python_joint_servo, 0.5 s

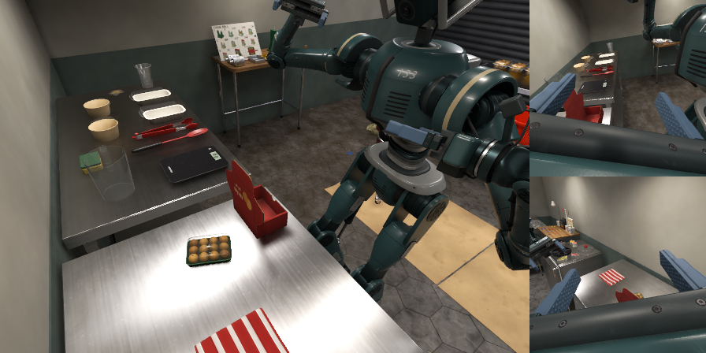R joints 73 60 -16 137 -89 58 14, 345 -122 501, 60 80 -7, 78 -56 30, 110. L joints 8 44 37 124 -45 87 -55, 305 257 346, 16 -98 -7, -92 -13 -37, 110. Torso joints 462. Base. Camera 756 589 606, -33 -73 -60, -91 41 0
right.servo_j([1.281, 1.054, -0.282, 2.391, -1.554, 1.008, 0.243])
right.gripper.move(0.110)
left.servo_j([0.135, 0.770, 0.651, 2.161, -0.784, 1.512, -0.957])
left.gripper.move(0.110)
torso.move(0.462)
base.move(0.000, 0.000, 0.000)

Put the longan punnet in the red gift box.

right.servo_j([1.285, 1.051, -0.286, 2.390, -1.558, 1.010, 0.245])
left.servo_j([0.135, 0.771, 0.651, 2.159, -0.784, 1.513, -0.958])
base.move(0.003, -0.044, 0.041)
